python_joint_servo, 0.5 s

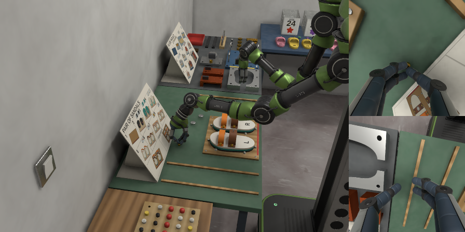R joints 27 4 116 -29 -91 -140, 438 -460 120, -1 0 -100, -26 97 0, 22, tips 0 -20 145, 12 19 147, -12 19 147. L joints -17 37 51 -32 -62 -124, 713 78 27, 0 0 -100, 87 50 0, 0, tips 0 7 144, 12 -7 147, -12 -5 145. Torso joints 638. Base. Camera 452 1485 1139, 16 -81 -56, -98 -20 0
right.servo_j([0.464, 0.065, 2.026, -0.505, -1.582, -2.439])
right.gripper.move(0.022)
right.move_thumb(0.000, -0.020, 0.145)
right.move_index(0.012, 0.019, 0.147)
right.move_middle(-0.012, 0.019, 0.147)
left.servo_j([-0.301, 0.647, 0.885, -0.560, -1.086, -2.162])
left.gripper.move(0.000)
left.move_thumb(0.000, 0.007, 0.144)
left.move_index(0.012, -0.007, 0.147)
left.move_middle(-0.012, -0.005, 0.145)
torso.move(0.638)
base.move(0.000, 0.000, 0.000)

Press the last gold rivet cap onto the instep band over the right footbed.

left.servo_j([-0.433, 0.523, 1.252, -0.565, -1.362, -2.182])
left.move_thumb(0.000, -0.002, 0.141)
left.move_index(0.012, 0.001, 0.143)
left.move_middle(-0.012, -0.001, 0.143)
